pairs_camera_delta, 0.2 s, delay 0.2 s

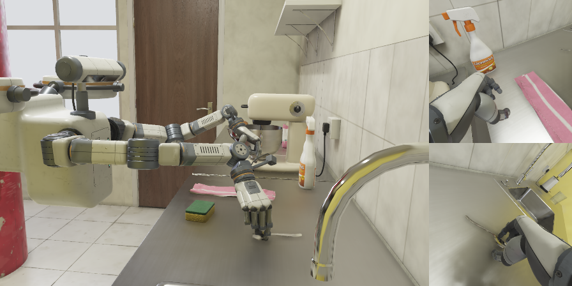R 125 236 922, 8 99 15, 33 12 -94, 18, tips 15 24 124, 15 70 125, 7 43 75, -10 40 66, -21 39 60. L 136 64 1374, -13 96 -25, -97 -8 23, 24, tips 15 -19 124, 15 -74 125, 6 -43 74, -10 -40 66, -21 -39 60. Camera 1333, 2 -98 -19

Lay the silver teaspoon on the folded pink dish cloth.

R: position x=+2 y=+2 z=-4 rotation rx=-0.1 ry=+0.0 rz=+0.1 grip=-18 thumb thumb_x=+1 thumb_y=+18 thumb_z=-5 index index_x=+2 index_y=-18 index_z=-5 middle middle_x=+0 middle_y=+0 middle_z=-3 ring ring_x=+0 ring_y=+0 ring_z=-3 little little_x=+1 little_y=+0 little_z=-3 | L: position x=+0 y=+0 z=+0 grip=+1 thumb thumb_x=+0 thumb_y=+0 thumb_z=-1 middle middle_x=+0 middle_y=+0 middle_z=-1 ring ring_x=+0 ring_y=+0 ring_z=+0 little little_x=+0 little_y=+0 little_z=+0
